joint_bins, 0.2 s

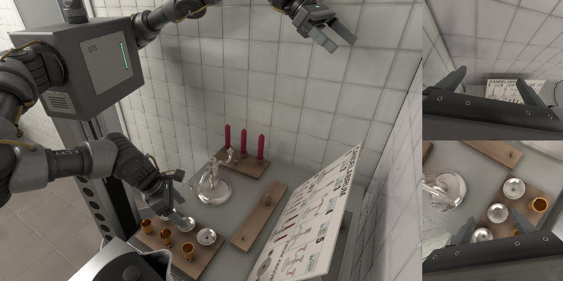R joints 81 54 -110 122 -44 -33 -63, 480 -273 951, 40 21 -89, 46 -89 0, 79. L joints 116 -22 132 31 47 3 46, 845 3 1371, 75 -40 -53, -46 -89 2, 110. Torso joints 855. Camera 742 -690 1507, -29 79 -54, 95 31 -5

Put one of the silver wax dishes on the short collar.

125 129 128 122 133 131 121 182 129 127 127 131 128 126 127 255 128
